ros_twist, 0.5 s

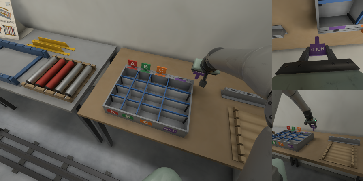R 517 449 144, 45 36 -82, -63 78 0, 53. Base. Camera -28 212 635, 32 50 -80, 84 -54 0

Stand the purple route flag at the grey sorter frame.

twist: {linear: {x: -0.096, y: 0.103, z: -0.019}, angular: {x: 0.01, y: 0.01, z: 0.00}}
gripper: {position: 0.044}
cmd_vel: {linear: {x: 0.000, y: 0.000}, angular: {z: 0.000}}
